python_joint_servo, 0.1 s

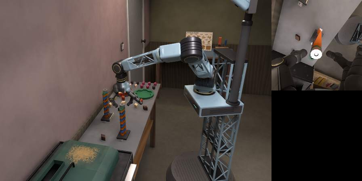R joints -59 51 -75 107 55 68 136, 674 95 251, 0 0 -100, -99 -14 0, 60, tips 0 -42 166, 30 125 157, 0 41 169, -30 124 157. Torso joints 555. Base. Camera 708 1483 1017, -8 -90 -43, -99 10 -2
arm.servo_j([-1.035, 0.896, -1.314, 1.876, 0.960, 1.184, 2.378])
arm.gripper.move(0.060)
arm.move_thumb(0.000, -0.042, 0.166)
arm.move_index(0.030, 0.125, 0.157)
arm.move_middle(0.000, 0.041, 0.169)
arm.move_ring(-0.030, 0.124, 0.157)
torso.move(0.555)
base.move(0.000, 0.000, 0.000)

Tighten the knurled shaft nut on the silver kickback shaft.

arm.servo_j([-1.057, 0.869, -1.344, 1.873, 0.927, 1.207, 2.395])
arm.move_thumb(0.000, -0.043, 0.166)
arm.move_middle(0.000, 0.040, 0.168)
arm.move_ring(-0.030, 0.125, 0.158)
